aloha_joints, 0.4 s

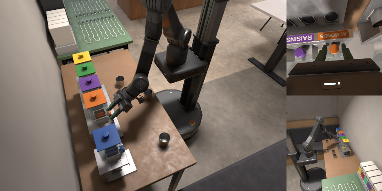R joints -33 49 101 -122 27 -32, 612 299 163, 76 3 -64, -2 100 3, 44. Torso joints 475. Base. Camera 652 853 912, -24 -61 -76, -92 39 -1
[-0.580, 0.854, 1.759, -2.131, 0.479, -0.555, 0.40, 0.475, 0.000, 0.000, 0.000]

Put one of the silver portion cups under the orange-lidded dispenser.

[-0.625, 0.754, 1.827, -1.996, 0.490, -0.650, 0.40, 0.475, 0.000, 0.000, 0.000]
